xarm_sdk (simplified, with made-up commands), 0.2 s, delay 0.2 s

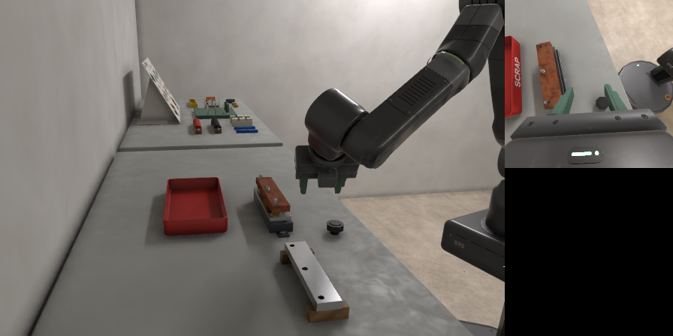R 566 -137 96, -35 -55 -76, -87 49 5, 58. Base. Camera 1056 481 391, -45 -84 -31, -88 47 2
arm.set_servo_cartesian([565.8, -137.1, 96.0, 176.6, -40.2, -117.3])
arm.set_gripper_position(451)
base.move(0.0, 0.0, 0.0)

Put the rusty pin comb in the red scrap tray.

arm.set_servo_cartesian([611.1, -218.0, 94.6, 179.6, -29.2, -109.8])
